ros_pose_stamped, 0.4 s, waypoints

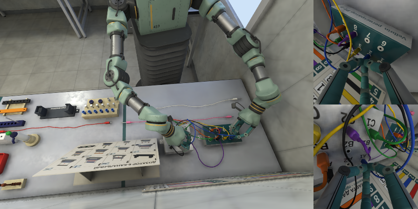R 713 -74 104, 35 52 -78, 42 65 63, 0, tips 0 -3 143, 7 6 145, -7 6 145. L 733 182 80, 40 -50 -76, -47 60 -65, 0, tips 0 2 145, 6 -7 147, -6 -7 147. Base. Camera 801 -242 777, -44 12 -89, 28 96 0
right_pose: {position: {x: 0.7128, y: -0.0739, z: 0.1041}, orientation: {x: 0.271, y: 0.903, z: 0.319, w: 0.100}}
right_gripper: {position: 0.0000}
right_thumb: {thumb_x: 0.0000, thumb_y: -0.0029, thumb_z: 0.1427}
right_index: {index_x: 0.0066, index_y: 0.0060, index_z: 0.1446}
right_middle: {middle_x: -0.0074, middle_y: 0.0060, middle_z: 0.1450}
left_pose: {position: {x: 0.7328, y: 0.1819, z: 0.0796}, orientation: {x: -0.305, y: 0.888, z: -0.324, w: 0.116}}
left_gripper: {position: 0.0000}
left_thumb: {thumb_x: 0.0000, thumb_y: 0.0016, thumb_z: 0.1450}
left_index: {index_x: 0.0063, index_y: -0.0070, index_z: 0.1472}
left_middle: {middle_x: -0.0062, middle_y: -0.0069, middle_z: 0.1472}
base: {forward: 0.0000, left: 0.0000, turn_left: 0.000}

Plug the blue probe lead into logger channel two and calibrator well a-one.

right_pose: {position: {x: 0.7113, y: -0.0759, z: 0.0879}, orientation: {x: 0.273, y: 0.906, z: 0.310, w: 0.094}}
right_gripper: {position: 0.0179}
right_thumb: {thumb_x: 0.0000, thumb_y: 0.0108, thumb_z: 0.1330}
right_index: {index_x: -0.0166, index_y: -0.0095, index_z: 0.1250}
right_middle: {middle_x: 0.0170, middle_y: -0.0101, middle_z: 0.1255}
left_pose: {position: {x: 0.7307, y: 0.1824, z: 0.0499}, orientation: {x: -0.308, y: 0.895, z: -0.306, w: 0.106}}
left_gripper: {position: 0.0316}
left_thumb: {thumb_x: 0.0000, thumb_y: -0.0184, thumb_z: 0.1303}
left_index: {index_x: -0.0231, index_y: 0.0131, index_z: 0.1222}
left_middle: {middle_x: 0.0227, middle_y: 0.0132, middle_z: 0.1219}
base: {forward: 0.0000, left: -0.0001, turn_left: -0.001}
